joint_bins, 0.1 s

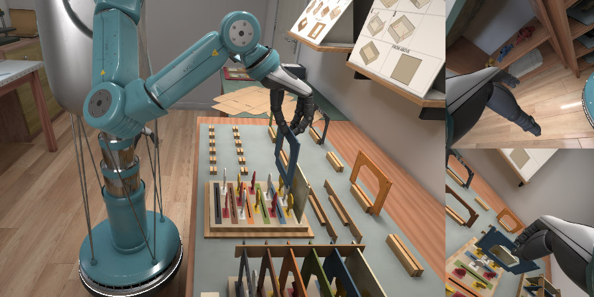R joints -15 41 55 118 48 -86 0, 318 -583 1068, 6 -9 -99, 94 -33 9, 0, tips 15 39 124, 21 54 126, 4 54 126. L joints -9 36 -64 61 -75 -32 138, 144 310 581, -1 0 -100, -100 0 1, 96, tips 15 12 123, 21 -106 124, 4 -106 125. Torso joints 400. Base. Camera -38 -1019 1317, 37 79 -49, 92 -40 5

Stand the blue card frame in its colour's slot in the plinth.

128 128 128 128 128 128 128 0 128 128 128 128 128 128 128 128 128 128 128 128 128 128 128 128 255 128 128 128 128 128 128 128 128 128 128 128 128 128
